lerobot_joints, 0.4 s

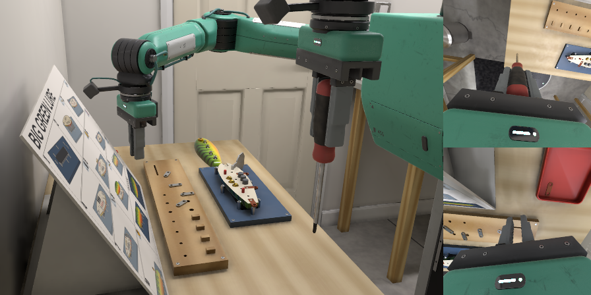R joints 96 33 -98 84 -85 85 -146, 679 -185 47, 1 0 -100, 28 -96 0, 15. L joints 124 58 -101 115 114 -98 57, 486 276 230, -1 0 -100, 0 -100 0, 29. Torso joints 570. Base. Camera 747 725 387, -26 -90 -34, -96 27 3
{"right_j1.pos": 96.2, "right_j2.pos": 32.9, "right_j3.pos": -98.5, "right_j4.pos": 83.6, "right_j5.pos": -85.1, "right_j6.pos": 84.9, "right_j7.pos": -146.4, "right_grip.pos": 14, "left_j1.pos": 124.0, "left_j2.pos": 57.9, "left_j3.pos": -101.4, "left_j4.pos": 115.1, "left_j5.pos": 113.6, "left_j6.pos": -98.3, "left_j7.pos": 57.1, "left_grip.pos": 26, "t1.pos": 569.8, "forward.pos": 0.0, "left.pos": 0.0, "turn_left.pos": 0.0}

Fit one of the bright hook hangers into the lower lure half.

{"right_j1.pos": 96.0, "right_j2.pos": 27.0, "right_j3.pos": -97.1, "right_j4.pos": 89.8, "right_j5.pos": -85.3, "right_j6.pos": 85.5, "right_j7.pos": -147.4, "right_grip.pos": 14, "left_j1.pos": 124.0, "left_j2.pos": 57.9, "left_j3.pos": -101.4, "left_j4.pos": 115.1, "left_j5.pos": 113.6, "left_j6.pos": -98.3, "left_j7.pos": 57.1, "left_grip.pos": 17, "t1.pos": 569.8, "forward.pos": 0.0, "left.pos": 0.0, "turn_left.pos": 0.0}
